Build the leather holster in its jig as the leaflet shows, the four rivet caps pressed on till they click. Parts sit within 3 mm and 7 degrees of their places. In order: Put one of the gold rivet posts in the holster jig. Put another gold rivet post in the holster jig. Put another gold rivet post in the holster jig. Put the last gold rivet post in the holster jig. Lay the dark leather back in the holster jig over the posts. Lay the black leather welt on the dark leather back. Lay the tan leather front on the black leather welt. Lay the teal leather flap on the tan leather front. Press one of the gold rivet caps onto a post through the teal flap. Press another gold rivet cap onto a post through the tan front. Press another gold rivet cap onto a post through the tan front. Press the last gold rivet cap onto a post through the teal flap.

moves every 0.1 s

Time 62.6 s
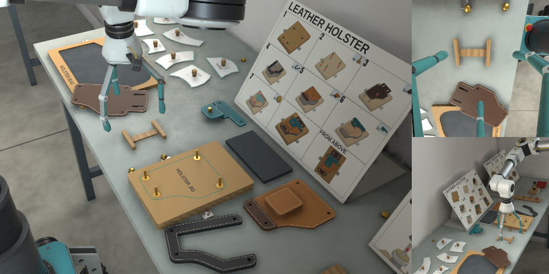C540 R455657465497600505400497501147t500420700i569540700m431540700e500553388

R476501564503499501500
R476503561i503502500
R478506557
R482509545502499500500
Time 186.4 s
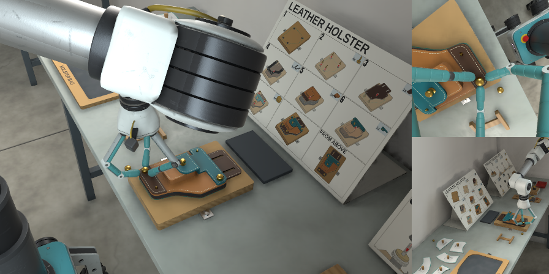C540 R469671418500600500415500552021t500483667i514508667m486508667e500559345

R499497501m499500501
R499494501
R499491501
R499489501e501492498
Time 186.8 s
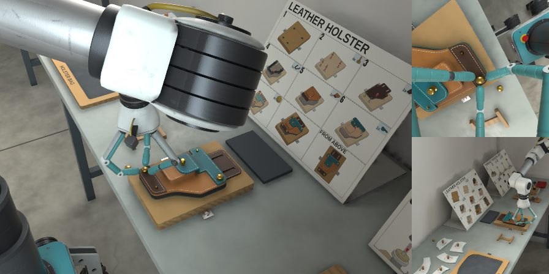C540 R469669418500600500415500552021t500483667i515509667m485508668e500558345

R499490501
R499493501
hold
hold
Rt500504500i496497500m505498500
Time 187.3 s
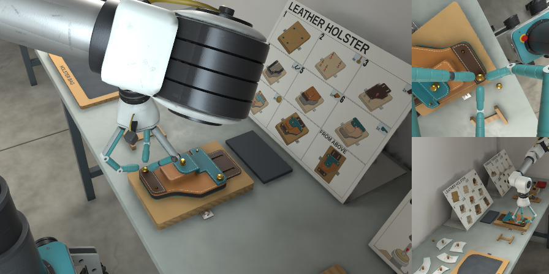C540 R469667418500600500415500552021t500483667i515509667m485508668e501556345

hold
Rt500504500i496498500
Rt500504500i496498500m504497499
Rt500504500i496498500m504497500
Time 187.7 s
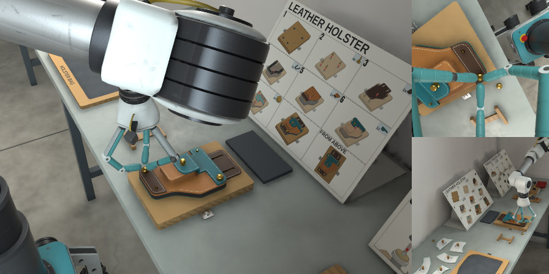C540 R469667418500600500415500552010t500488667i510506667m490506667e501556345

Rt500504500i496498500m504497500
Rt500504500i496498500m504498500
Rt500504500i496498500m504498500
Rt500504500i496497500m504498500
